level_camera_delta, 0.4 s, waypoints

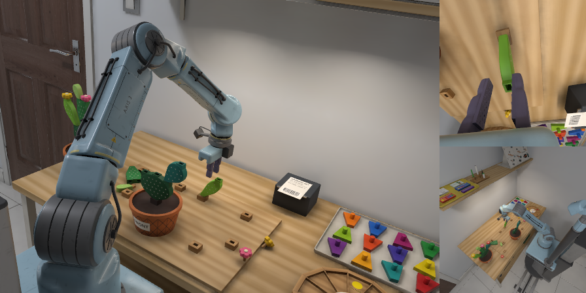R 44 552 1023, -4 100 2, 53 0 85, 28. Camera 1439, 4 42 91, 99 -10 0

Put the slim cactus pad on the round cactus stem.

R495554500501500501500
